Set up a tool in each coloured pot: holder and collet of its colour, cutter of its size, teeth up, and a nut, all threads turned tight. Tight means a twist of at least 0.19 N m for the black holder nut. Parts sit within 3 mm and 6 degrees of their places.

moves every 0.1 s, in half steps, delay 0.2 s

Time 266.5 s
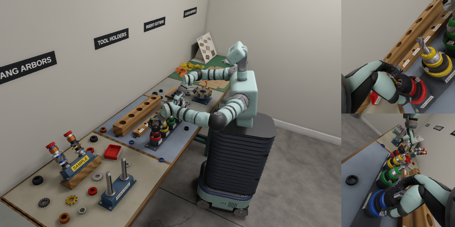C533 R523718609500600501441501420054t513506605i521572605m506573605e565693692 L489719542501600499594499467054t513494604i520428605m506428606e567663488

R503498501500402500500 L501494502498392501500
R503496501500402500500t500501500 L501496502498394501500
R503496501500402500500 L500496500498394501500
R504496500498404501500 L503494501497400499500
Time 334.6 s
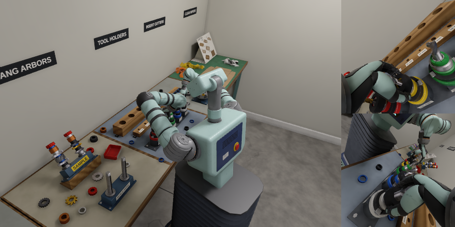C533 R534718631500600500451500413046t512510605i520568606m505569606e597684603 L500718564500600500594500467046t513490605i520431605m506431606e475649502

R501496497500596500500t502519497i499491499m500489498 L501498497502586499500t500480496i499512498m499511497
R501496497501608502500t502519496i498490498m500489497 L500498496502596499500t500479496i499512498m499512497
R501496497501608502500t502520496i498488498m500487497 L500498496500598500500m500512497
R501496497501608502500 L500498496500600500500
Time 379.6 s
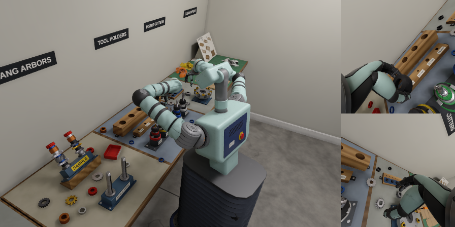C533 R544692653500600500455500589058t513504604i520574606m505574605e627665624 L498698581500600500584500446042t512489605i520434605m505434605e473646508

L531520509502508499500
L512516500
L502502496
hold
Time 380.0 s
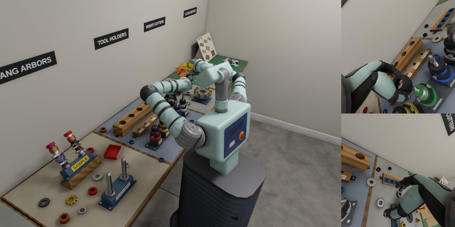C533 R544692653500600500455500589058t513504604i520574606m505574605e627665624 L511700586499600500580500440042t512489605i520434605m505434605e480646516

hold
hold
hold
hold
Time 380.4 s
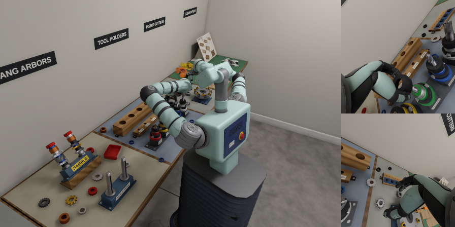C533 R544692653500600500455500589058t513504604i520574606m505574605e627665624 L512700586500600500580500440042t512489605i520434605m505434605e480646516

hold
hold
L500496496
L499496494
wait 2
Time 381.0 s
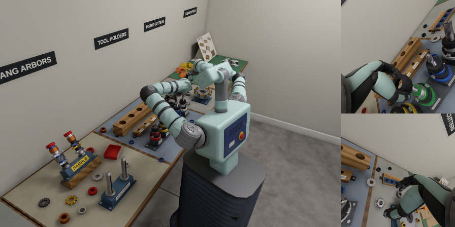C533 R544692653500600500455500589058t513504604i520574606m505574605e627665624 L511700586500600500580500440042t512489604i520434605m505434605e480646516

hold
Re493514504 L502514499
L502532499
L500538500
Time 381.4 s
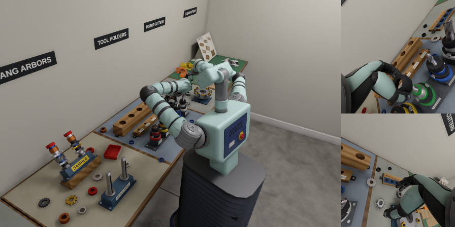C533 R544692653500600500455500589058t513504604i520574606m505574605e627665624 L511701586500600501580501440042t512489604i520434605m505434605e480646516

L499536498500500500500
L501538494
L501534494
L501526497
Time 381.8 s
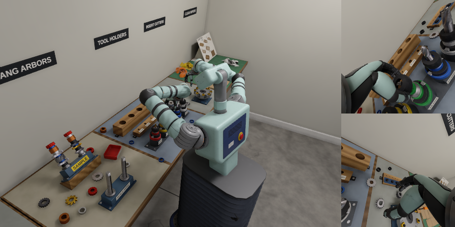C533 R544692653500600500455500589058t513504604i520574606m505574605e627667624 L511711586500600500580500440042t512489604i520434605m505434605e479653518

L501516497
L501512497
L501508497
L501502497
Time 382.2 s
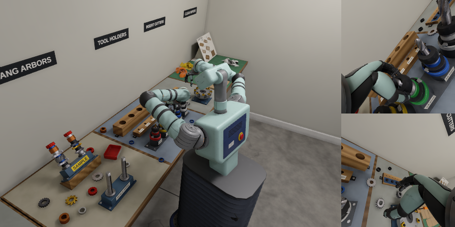C533 R544692653500600500455500589058t513504604i520574606m505574605e627667624 L511716586500600500580500440042t512489604i520434605m505434605e479656519

hold
L500496496
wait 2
L500496496500502500500
L500496496500504500500
